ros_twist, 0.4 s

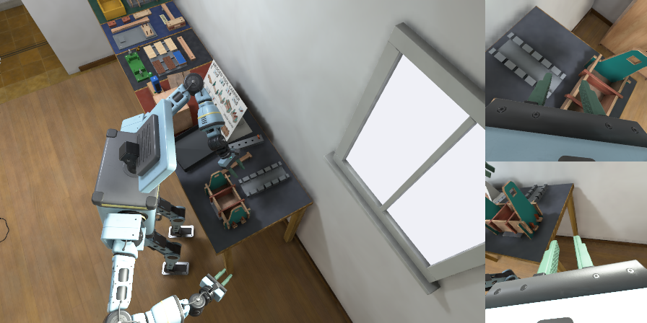R 420 -368 193, 57 67 -47, 76 -65 0, 27. L 478 143 228, 51 -38 -77, -59 -81 0, 50. Base. Camera 496 -661 1791, 0 48 -87, 100 0 0

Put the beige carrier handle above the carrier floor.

right_twist: {linear: {x: 0.000, y: 0.000, z: 0.000}, angular: {x: 0.00, y: 0.00, z: 0.00}}
right_gripper: {position: 0.027}
left_twist: {linear: {x: 0.000, y: 0.000, z: 0.000}, angular: {x: 0.00, y: 0.00, z: 0.00}}
left_gripper: {position: 0.050}
cmd_vel: {linear: {x: 0.024, y: 0.059}, angular: {z: -0.082}}
